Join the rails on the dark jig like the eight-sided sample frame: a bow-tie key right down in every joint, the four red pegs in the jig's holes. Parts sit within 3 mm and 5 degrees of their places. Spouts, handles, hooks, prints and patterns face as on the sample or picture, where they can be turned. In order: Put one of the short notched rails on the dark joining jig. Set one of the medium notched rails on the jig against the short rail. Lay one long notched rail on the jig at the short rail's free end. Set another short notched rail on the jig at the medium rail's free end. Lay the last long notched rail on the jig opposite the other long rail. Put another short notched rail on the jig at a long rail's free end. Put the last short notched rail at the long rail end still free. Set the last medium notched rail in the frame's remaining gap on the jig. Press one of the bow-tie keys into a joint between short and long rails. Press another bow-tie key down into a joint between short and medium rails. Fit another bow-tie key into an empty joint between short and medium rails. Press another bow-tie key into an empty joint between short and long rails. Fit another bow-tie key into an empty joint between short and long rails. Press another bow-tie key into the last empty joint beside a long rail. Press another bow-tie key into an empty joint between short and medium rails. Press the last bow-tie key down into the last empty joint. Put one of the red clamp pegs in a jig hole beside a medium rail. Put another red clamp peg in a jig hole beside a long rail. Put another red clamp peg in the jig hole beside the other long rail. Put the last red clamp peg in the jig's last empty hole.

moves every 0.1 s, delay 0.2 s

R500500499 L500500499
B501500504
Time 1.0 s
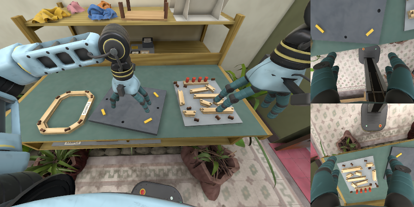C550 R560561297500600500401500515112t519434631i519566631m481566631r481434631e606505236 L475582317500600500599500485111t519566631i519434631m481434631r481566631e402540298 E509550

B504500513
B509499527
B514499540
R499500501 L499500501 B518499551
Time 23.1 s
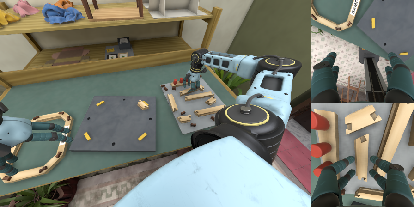C552 R556632385500600500541500409034t519475631i519525631m481525631r481475631e589555320 L418582271500600500578500563111t519566631i519434631m481434631r481566631e383539204 E461552

hold
hold
hold
Rt500504500i500495500m500495500r500505500
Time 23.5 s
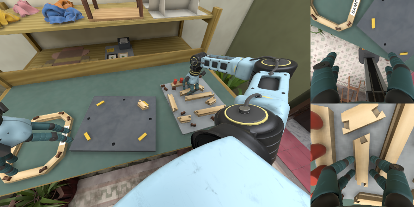C552 R556635385500600500541500409034t519475631i519525631m481525631r481475631e589556320 L418582271500600500578500563111t519566631i519434631m481434631r481566631e383539204 E461552

hold
Rt500504500i500495500m500495500r500505500
Rt500499500i500499500m500499500r500501500
Rt500505499i500490497m500490497r500509497
Rt500511496i500481493m500481493r500518493
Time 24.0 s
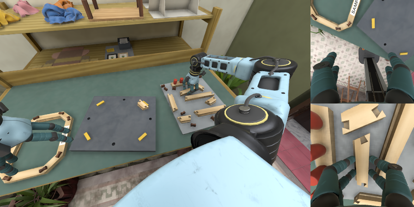C552 R556635385500600500541500409027t519478631i519522631m481522631r481478631e589556320 L418582271500600500578500563111t519566631i519434631m481434631r481566631e383539204 E461552

R500498499t500516495i500476490m500476490r500525490
R498492498500499500500t500515494r500524490
R496483495500498500500t500514495
R488466489500494500500m500477490
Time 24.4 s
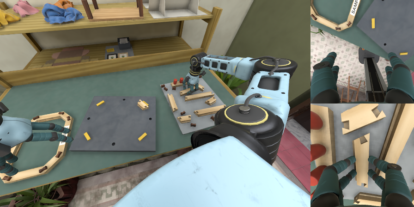C552 R556635385500600500541500409024t519480630i519520631m481520631r481480631e589555320 L418582271500600500578500563111t519566631i519434631m481434631r481566631e383539204 E461552

R479454481500490500500
R470454474500486500500
R464464470500484500500
R460479467500482500500
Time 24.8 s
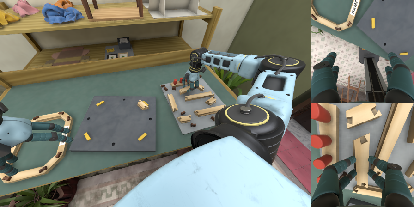C552 R551624381500600500548500413024t519480630i519520631m481520631r481480631e592552317 L418581271500600500578500563111t519566631i519434631m481434631r481566631e383539204 E461552

R459490467500481500500
R459497466499481500500
R460499466499481500500
R459499465499481500500
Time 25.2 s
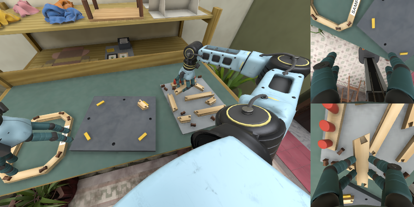C552 R538616371500600501566500425024t519480630i519520631m481520631r481480631e592552317 L418582271500600500578500563111t519566631i519434631m481434631r481566631e383539204 E461552

R459499466499481500500
R459499466499481500500
R460499467500482501500e484506515
R460499466500482501500e483505515
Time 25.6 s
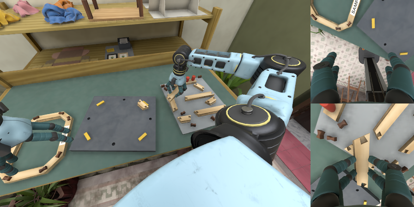C552 R524616359501600500581499441024t519480630i519520631m481520631r481480631e588554321 L418582271500600500578500563111t519566631i519434631m481434631r481566631e383539204 E461552

R460499466500482501500e479507516
R460500466499481500500e476508518
R460499467499481500500
R460499467500481500500
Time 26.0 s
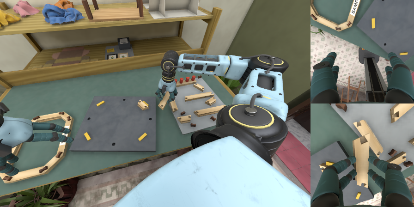C552 R510617348501600500592500460024t519480630i519520631m481520631r481480631e582557326 L418582271500600500578500563111t519566631i519434631m481434631r481566631e383539204 E461552

R461500467500482501500
R462502467500482501500
R464506470499484501500
R470514475499486500500
